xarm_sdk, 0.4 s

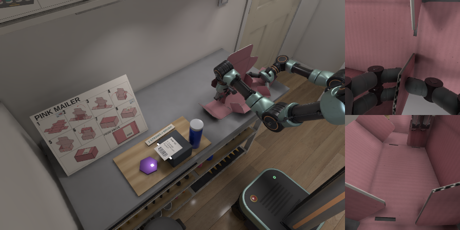R 524 -83 36, 11 91 -40, 98 -5 18, 126, tips 0 -102 126, 12 102 129, -12 101 129. L 574 107 50, 6 -31 -95, 5 95 -30, 0, tips 0 11 129, 12 -6 131, -12 -6 130. Base. Camera 74 888 913, 50 -42 -76, -63 -77 0
right.set_servo_cartesian([524.3, -83.1, 35.7, 155.6, -64.2, 109.5])
right.set_gripper_position(850)
right.move_thumb(0.0, -101.8, 125.9)
right.move_index(11.5, 101.8, 128.8)
right.move_middle(-11.5, 101.4, 129.1)
left.set_servo_cartesian([574.2, 106.6, 49.7, -162.3, 3.9, 178.4])
left.set_gripper_position(2)
left.move_thumb(0.0, 11.2, 129.1)
left.move_index(11.5, -6.0, 130.8)
left.move_middle(-11.5, -6.5, 130.4)
base.move(0.0, 0.0, 0.0)

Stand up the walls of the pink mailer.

right.set_servo_cartesian([524.0, -86.6, 38.6, 156.6, -64.3, 109.0])
right.move_thumb(0.0, -93.1, 133.2)
right.move_index(11.5, 101.7, 129.0)
right.move_middle(-11.5, 85.7, 139.3)
left.set_servo_cartesian([574.0, 106.5, 46.6, -162.0, 3.7, 178.3])
left.set_gripper_position(0)
left.move_thumb(0.0, 7.1, 128.3)
left.move_index(11.5, 3.0, 124.1)
left.move_middle(-11.5, -1.4, 127.9)
base.move(-0.1, -0.1, 0.0)
